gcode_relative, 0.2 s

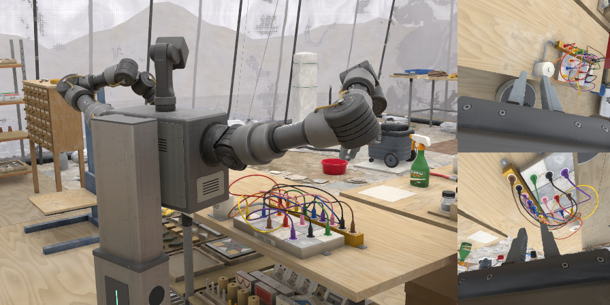R 349 -452 310, 28 46 -85, -86 52 0, 24. L 388 292 322, 37 -47 -80, -26 -88 39, 24. Base. Camera -1069 -1179 659, 75 63 -21, 64 -77 -2

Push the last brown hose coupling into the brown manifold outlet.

M2
